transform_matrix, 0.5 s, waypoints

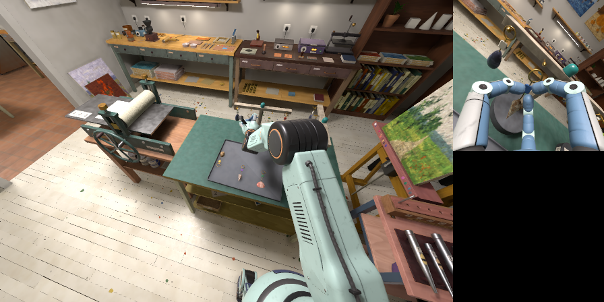R 765 265 199, 97 13 -19, 17 -97 19, 13, tips 0 -15 132, 13 7 133, -13 7 133. Base. Camera 43 229 767, 62 16 -77, 24 -97 0
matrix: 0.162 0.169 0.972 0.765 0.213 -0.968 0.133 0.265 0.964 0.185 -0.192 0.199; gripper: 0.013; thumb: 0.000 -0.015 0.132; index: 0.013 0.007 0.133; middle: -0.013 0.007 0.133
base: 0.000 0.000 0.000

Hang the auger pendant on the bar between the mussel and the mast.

matrix: -0.012 0.023 1.000 0.773 0.015 -1.000 0.023 0.267 1.000 0.015 0.011 0.203; gripper: 0.000; thumb: 0.000 -0.007 0.126; index: 0.003 0.002 0.126; middle: -0.003 0.002 0.125
